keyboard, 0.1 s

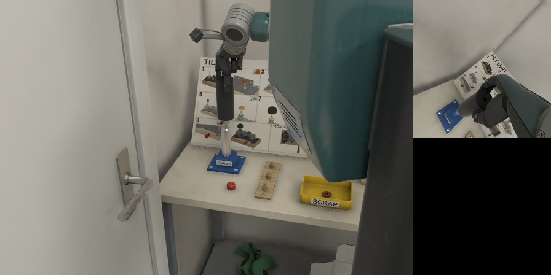R 35 404 1108, -1 100 3, -16 -3 99, 42, tips 15 17 124, 24 75 125, 6 75 125, -10 43 56, -22 42 51. Base. Camera 666, -2 46 89, 100 4 0

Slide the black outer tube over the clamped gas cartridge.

> d1 f10 x15
